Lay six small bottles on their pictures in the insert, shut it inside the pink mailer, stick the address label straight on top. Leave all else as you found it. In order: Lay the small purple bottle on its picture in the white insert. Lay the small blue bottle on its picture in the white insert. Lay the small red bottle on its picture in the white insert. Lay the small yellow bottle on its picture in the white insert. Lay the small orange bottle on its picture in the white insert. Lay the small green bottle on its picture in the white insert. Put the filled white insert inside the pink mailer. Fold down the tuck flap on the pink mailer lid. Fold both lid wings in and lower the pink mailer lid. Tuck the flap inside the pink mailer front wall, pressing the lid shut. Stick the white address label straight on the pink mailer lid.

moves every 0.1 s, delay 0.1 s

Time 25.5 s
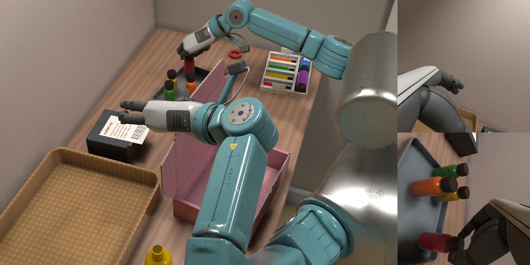C544 R497725559476583551409500458013t515525625i515562626m506544574e591692513 L485653420477553582597506523096t515512623i521394624m504394625e507654319

R501485500i502488496m500500497
R507478499502497501500m500500497
R520481496504492503500m500500497e534501523
R530487496505488505500t501513497m500500497
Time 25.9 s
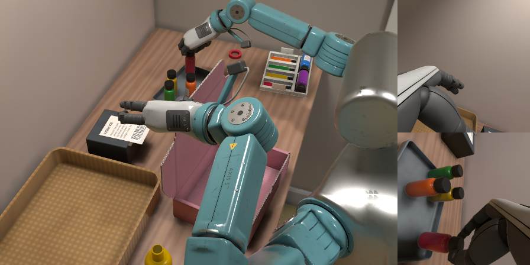C544 R498720559475582552410500456012t515525624i516561626m506544571e592690514 L485654420477553582597506523096t515512623i521394624m504394625e507654319

R539493493506486506500
R544496491507484507500m500500497
R549498492508482507500
R550499492507482507500
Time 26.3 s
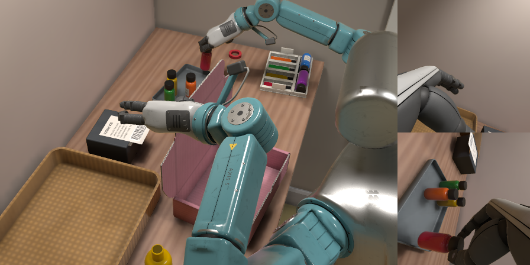C544 R513716556459574553420498440012t515525624i516561626m506544567e615696525 L485654420477553582597506523096t515512623i521394624m504394625e507654319

R549500492507482507500m500500497
R548500492508482507500
R549501493508482507500e551509497
R549501493508482507500m500501498
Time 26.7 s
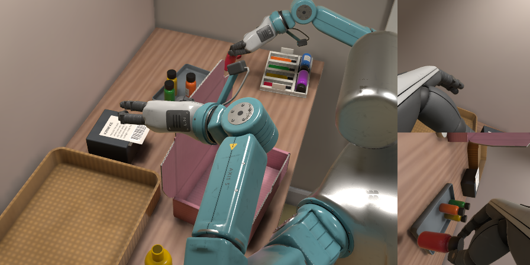C544 R532715552439563548438499422012t515525624i516561626m506544564e638703527 L485653420477553582597506523096t515512623i521394624m504394625e507654319

R549501493508483507500
R548501493508482507500
R548503493508482507500
R546506493507483507500
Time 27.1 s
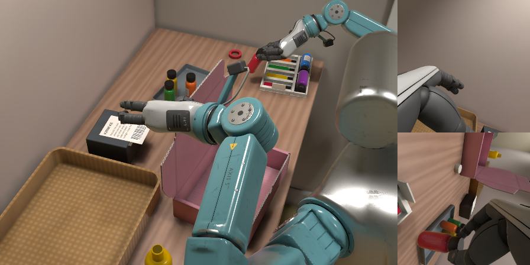C544 R552715549423551537459504409013t515525624i516561626m506545562e658706524 L485653420477553582597506523096t515512623i521394624m504394625e507654319

R534512495505488505500
R518518498
R506515500
R501507500
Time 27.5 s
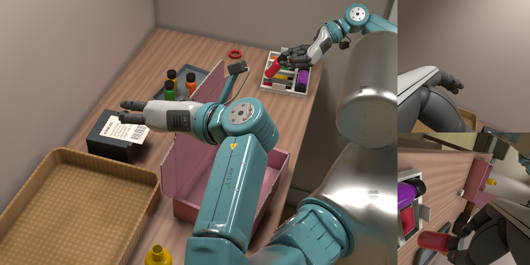C544 R566719546414543527474509404013t515525624i516561626m506545562e669707519 L485653420477553582597506523096t515512623i521394624m504394625e507654319

hold
hold
R500509501500499500500
R503517501t502510498i501492498e503502498
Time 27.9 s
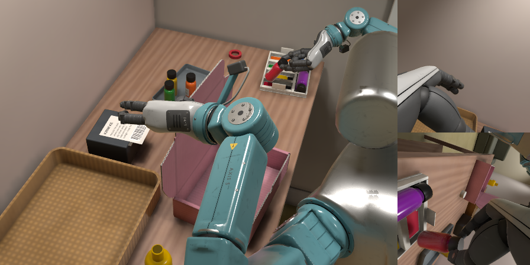C544 R566721546414543527474509404013t515525624i516561626m506545562e670707519 L485653420477553582597506523096t515512623i521394624m504394625e507654319

R512521499t502508498i501494498e512498495
R521520496t501507498i500495498m500500501
R524521496t501506499m500500502
R520521497t501505499i501495499m500499503
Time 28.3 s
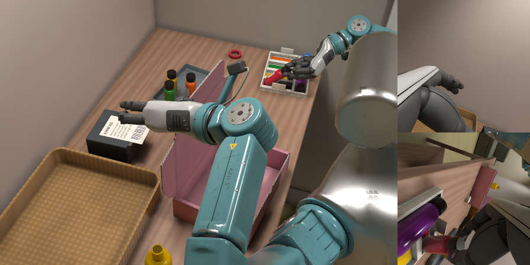C544 R571729546414543526475509404013t516526624i515562626m506545562e674707517 L485654420477553582597506523096t515512623i521394624m504394625e507654319

R505512500t501504499i501495499
R491503503i501496499m500499503
R492506503
R500513501i500496499m500500502
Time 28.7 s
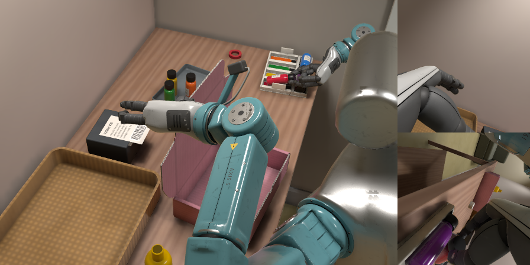C544 R574734545414543526475509404013t516525624i516562626m506544565e676707515 L485653420477553582597506523096t515512623i521394624m504394625e507654319

R501510500m500500502
R496503501t500503500
R495503502
R497506501
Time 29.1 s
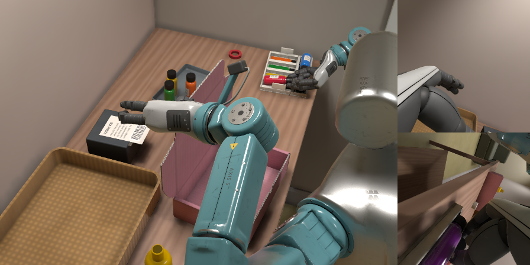C544 R573737546414543526475509404013t516525624i515563626m507544568e675709515 L485653420477553582597506523096t515512623i521394624m504394625e507654319

R499505500m500500501
R500502500
hold
hold
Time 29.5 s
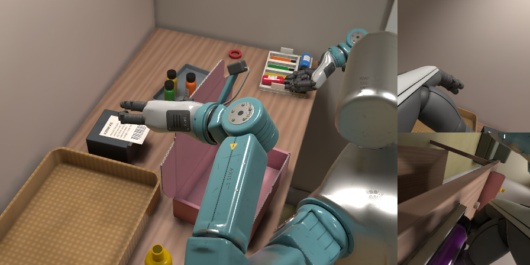C544 R572739546414543526475509404013t515525624i515562626m507543569e674710515 L485653420477553582597506523096t515512623i521394624m504394625e507654319

R500500500t500502500i500498500
R500499500t501500500i500499500
Rt500499500i500501500
R500498500t500498500i500502500
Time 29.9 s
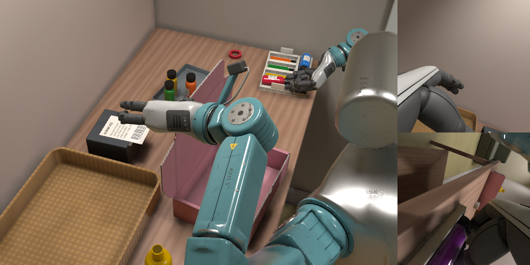C544 R572739546414543526475509404014t515525625i515563626m507543569e674710515 L485653420477553582597506523096t515512623i521394624m504394625e507654319

Rt500497500i500503500
R500497500t500497500i500503500
R503489499t500492500i500511500m500500502
R504479498500501500500
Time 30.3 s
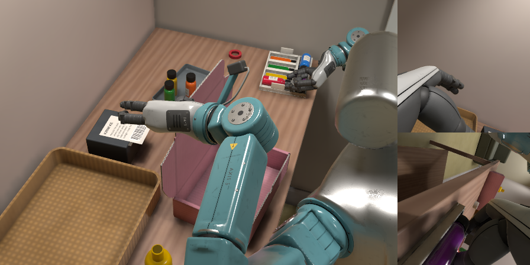C544 R572738546414543526475509404018t515522625i515566626m507544569e674710516 L485653420477553582597506523096t515512623i521394624m504394625e507654319

R496466496498506498500t500497500m500499503
R485459495495510496500m500500503e499484504
R471461493494513495500m500500503
R460467493494513495500
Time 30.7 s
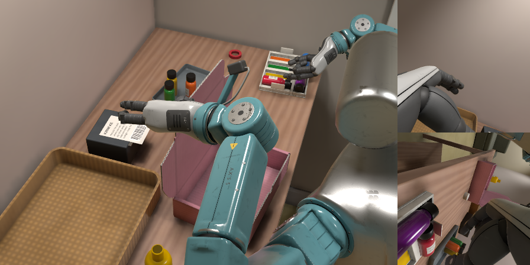C544 R569723545418548533466506406027t515517625i515575626m507543572e676704516 L485653420477553582597506523096t515512623i521394624m504394625e507654319

R452477492494513495500
R449484492494514495500
R447490492494514496500
R446496492493514496500
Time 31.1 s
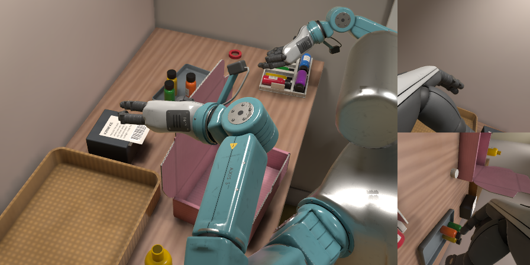C544 R549715542430556543448502414027t515517625i515576626m507543574e661705523 L485653420477553582597506523096t515512623i521394624m504394625e507653319

R446501492493514495500
R446502492494514495500e446493506
R446502492494514495500
R446503493494514495500
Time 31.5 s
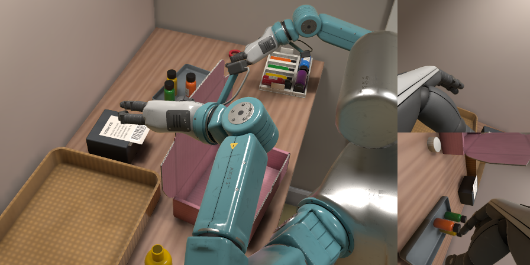C544 R527715539443565551433499426027t515517625i515576626m507543574e639703527 L485653420477553582597506523096t515512623i521394624m504394625e507653319

R446504493494514495500
R446504493494514495500
R445504493494514495500
R447504493494513495500
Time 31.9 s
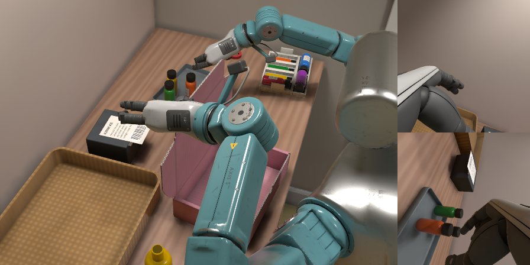C544 R505716537459573554419498441027t515517625i515576626m507543574e614700524 L485653420477553582597506523096t515512623i521394624m504394625e507653319

R455504495494513495500
R467504496494513495500
R482503498496509497500
hold
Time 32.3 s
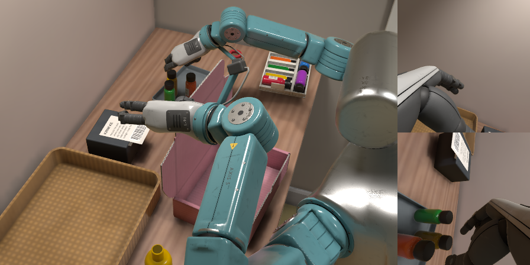C544 R488716534474580554410500456027t515517625i515576626m507543574e592694513 L485653420477553582597506523096t515512623i521394624m504394625e507653319

hold
hold
hold
R500501500
hold
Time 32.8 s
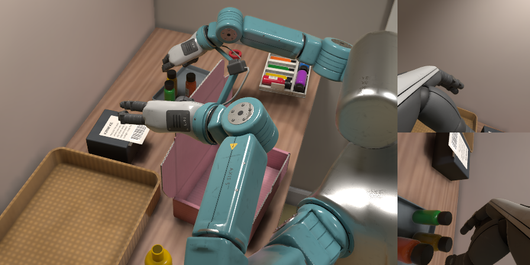C544 R488717534475580554409500458027t515517625i515576626m507543574e590693512 L485653420477553582597506523096t515512623i521394624m504394625e507654319

R500501500
hold
R500501499
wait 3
R494510506t500506500i500493500
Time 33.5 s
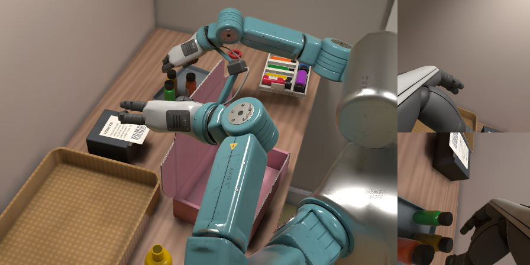C544 R488717534475580554409500458027t515517625i515576626m507543574e590693512 L485653420477553582597506523096t515512623i521394624m504394625e507654319

R490520511
R492520508500499500500i500492500
R497513503t500505500i500492500
R500507501t500505500i500492500
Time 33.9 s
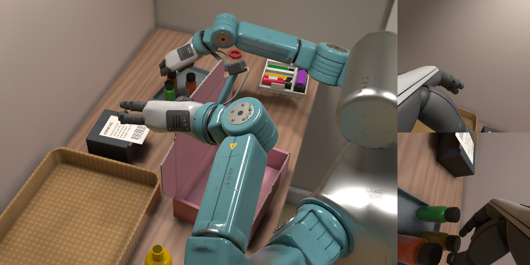C544 R485723537475580554410500457019t515522625i515569626m507543574e587695509 L485654420477553582597506523096t515512623i521394624m504394625e507654319

R500504500t500505500i500492500
R500502500t500506499i500496499
R500502500t500504499i501493498
Rt501509497i502489496m500500498
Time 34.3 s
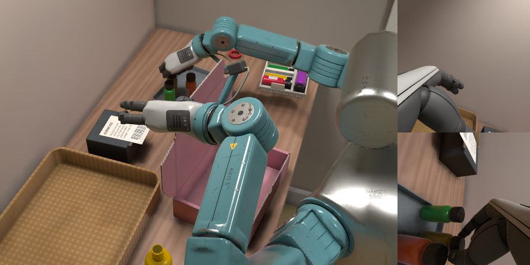C544 R485725537474580554410500457013t515526625i515563627m507543574e587696509 L485653420477553582597506523096t515512623i521394624m504394625e507654319

R500499500t502512497i503485495m500500497
R500493500i502486496m500500497
R500486500i502487496m500500497
R500477500t501513497i501488496m500500497
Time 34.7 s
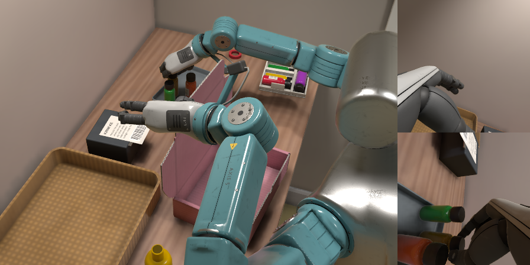C544 R485725537474580554410500457012t515526624i516561626m507544571e587696509 L485654420477553582597506523096t515512623i521394624m504394625e507654319

R500472500500501500500m500500497
R500469500497507503500e500481501
R502470501494513505500m500500497
R508471503492516506500
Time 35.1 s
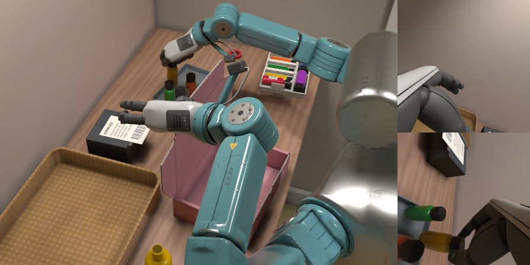C544 R485714537475581553408498460012t515526624i515561626m507544568e586690509 L485653420477553582597506523096t515512623i521394624m504394625e507654319

R513474504492516507500
R519480507492517507500m500500497
R524487508492517507500
R527492508492516507500
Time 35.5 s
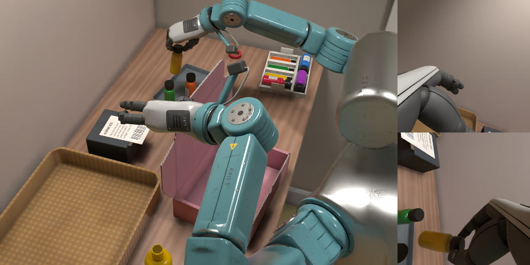C544 R490703539479584550402486484012t515526624i515561626m507544566e591686513 L485653420477553582597506523096t515512623i521394624m504394625e507654319

R528496509492516507500m500501498
R529497509491516507500
R527499508492515506500
R517499505495510504500
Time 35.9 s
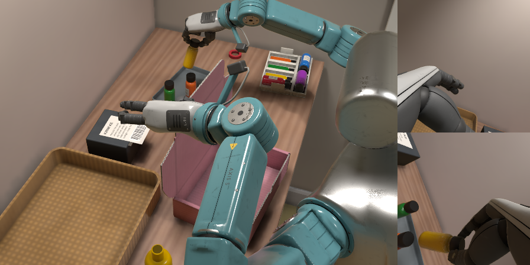C544 R502701542481588544404475509012t515526624i515561626m507545563e602690520 L485653420477553582597506523096t515512623i521394624m504394625e507654319

R506500502498504501500
hold
hold
hold
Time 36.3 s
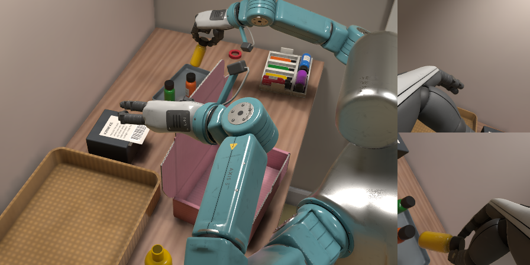C544 R507701543482589542406472519012t515526624i515561626m507545562e606691521 L485653420477553582597506523096t515512623i521394624m504394625e507654319

R512499503497507502500
R523499507493513505500
R529498509492516507500
R529498509492516507500e522504508
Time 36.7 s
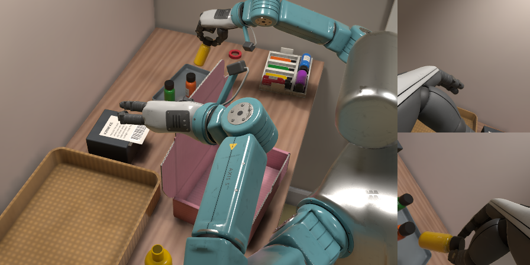C544 R511701544483590539409470529012t515526624i515561626m507545562e609692523 L485653420477553582597506523096t515512623i521394624m504394625e507654319

R529499509492517507500e522503507
R529501509492517507500
R529502509492516506500
R529504509492516506500
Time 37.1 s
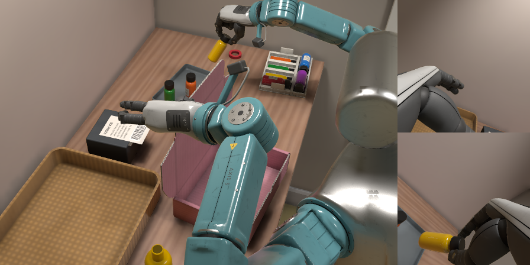C544 R524700548482593533422466553012t515526624i515561626m507545562e618694526 L485653420477553582597506523096t515512623i521394624m504394625e507654319

R528506509492516506500
R528507509492516507500
R528509509492516507500
R527510508492517506500
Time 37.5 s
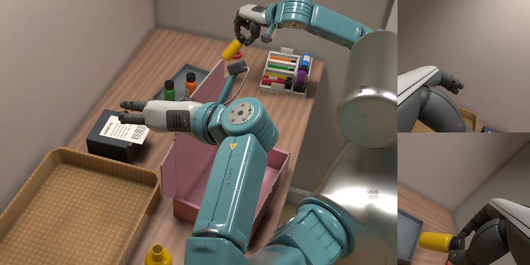C544 R536703551479594527440466573012t515526624i515561626m507545562e626698527 L485653420477553582597506523096t515512623i521394624m504394625e507654319

R527511508492517506500
R527511508492516506500e519505501
R527512508492516506500e520505500
R527512508492516506500e519506499
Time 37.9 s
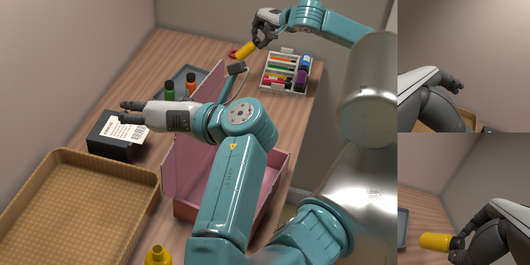C544 R547707555476595521463471588012t515526624i515561626m507545562e634701527 L485654420477553582597506523096t515512623i521394624m504394625e507654319

R527512508492516507500e518507499
R527513508492516507500e518505499
R527512508492517506500e518505498
R527511508492517506500
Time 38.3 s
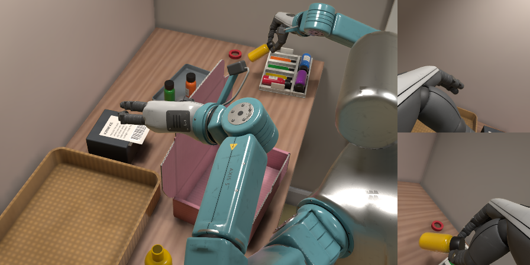C544 R558713558470594516488479597012t515526624i515561626m507545562e642704527 L485654420477553582597506523096t515512623i521394624m504394625e507654319

R527512508492516506500
R526515508492516507500
R524517507492516507500
R521518505492515506500
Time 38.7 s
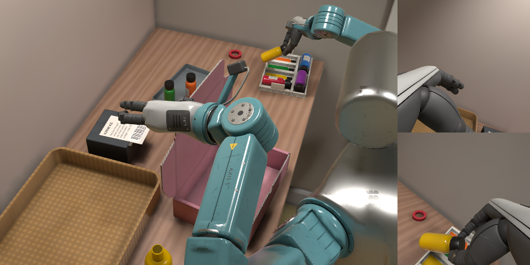C544 R569718561465593513513491599012t515526624i515561626m507545562e650706525 L485653420477553582597506523096t515512623i521394624m504394625e507654319

R512518503495510503500t503513497i502489497
R505516502
R500511500
hold
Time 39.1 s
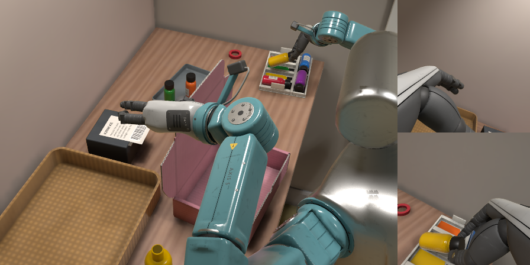C544 R575725562461592512528500596012t516526624i516561626m507545562e654709524 L485653420477553582597506523096t515512623i521394624m504394625e507654319

hold
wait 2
R500499500
hold
R500499500
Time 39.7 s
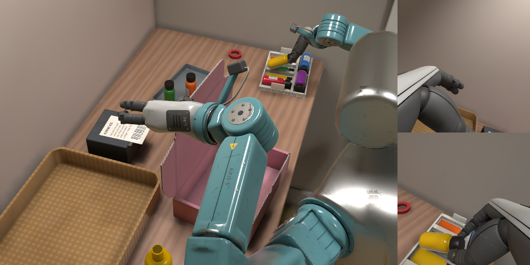C544 R575726562462592512528499596012t516526624i516562626m507545562e655709524 L485653420477553582597506523096t515512623i521394624m504394625e507654319

R500499500
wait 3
R496509493t500510498i501490497
R493517487500499501500t500508498i501492497
R497520488t500507499i501493498m500500501
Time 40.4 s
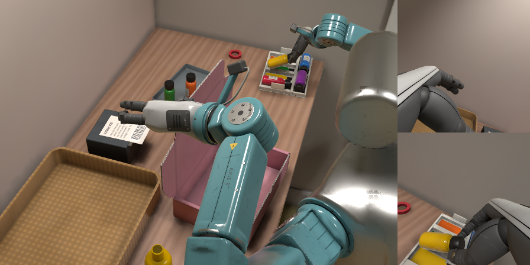C544 R574727561462592512528499596012t516526624i516562626m507545562e654710524 L485653420477553582597506523096t515512623i521394624m504394625e507654319

R504515494t501506499i501494499
Ri501495499m500500502
R500501500t500505499m500499503
R501506500
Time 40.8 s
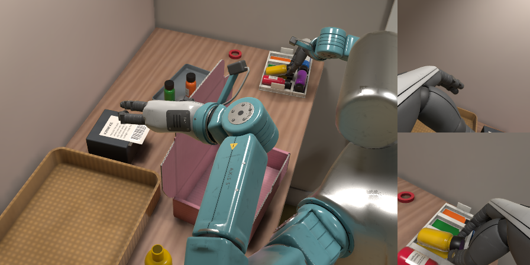C544 R574733558461591512527499596013t516526625i516562626m507545563e656712522 L485653420477553582597506523096t515512623i521394624m504394625e507654319

R503513500m499500503
R501511500i500495499
R496503501t500504499m500500502
R496503501e496500501
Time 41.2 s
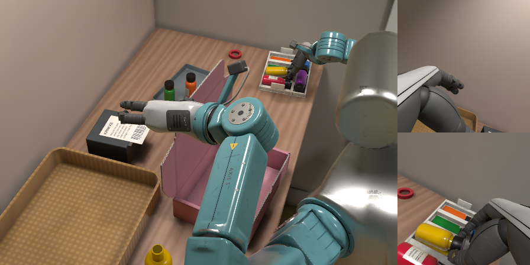C544 R575737558461591512527499596013t515526625i516562626m506544567e657713522 L485653420477553582597506523096t515512623i521394624m504394625e507654319

R498507501e499499501
Rm500500501
R500502500i501496499
hold
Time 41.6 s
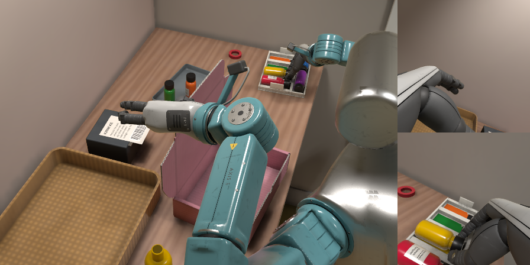C544 R574738558461591511527499596013t515525624i515562626m507544568e657713522 L485654420477553582597506523096t515512623i521394624m504394625e507654319

hold
hold
hold
hold
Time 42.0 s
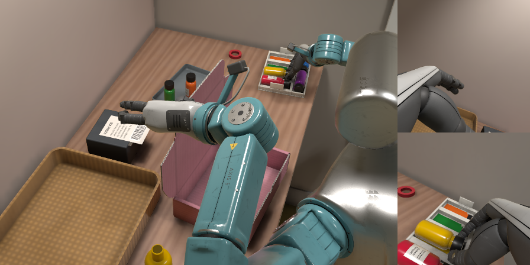C544 R574738558461591511527499596013t515525624i516562626m507544568e657713522 L485653420477553582597506523096t515512623i521394624m504394625e507654319

hold
hold
hold
hold
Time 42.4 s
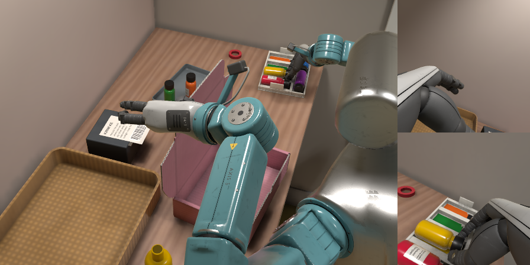C544 R574738558461591511527499596013t515525624i516562626m507544568e657713522 L485653420477553582597506523096t515512623i521394624m504394625e507654319

Rt501504499i500497499
R500499500t500501500i500499500
Rt500499500i500501500
R500498500t500498500i500501500
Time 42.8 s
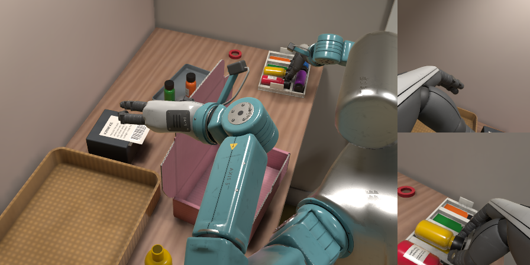C544 R574738558461591511527499596014t516525624i515563626m507544568e657713522 L485653420477553582597506523096t515512623i521394624m504394625e507654319

Rt500498500i500502500
R500497500t500498500i500502500
R501489500t500495500i500506500
R500479499500499499500t500490500i500512499m500500502
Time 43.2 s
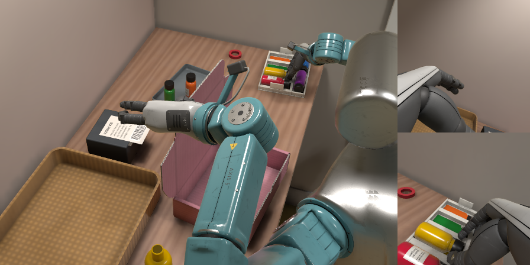C544 R574737558461591511527499596017t515523624i516565626m507544568e657713522 L485653420477553582597506523096t515512623i521394624m504394625e507654319

R492470496500494498500t500493500
R480466492500488497500t500497500m500500502
R465472489501485496500t500502500i500502500m500500504
R455483486501484496500
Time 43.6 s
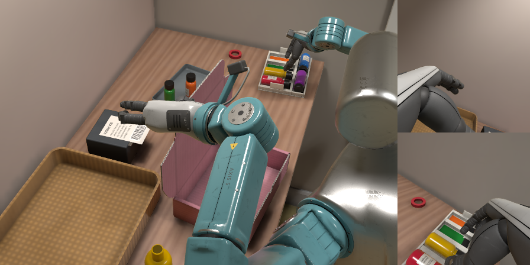C544 R568725556463592507516499599030t515516624i516576625m507544571e652710524 L485653420477553582597506523096t515512623i521394624m504394625e507654319

R450491485501484496500e457495504
R450494485501485496500e458493501
R450494485501485496500
R450495484501484496500
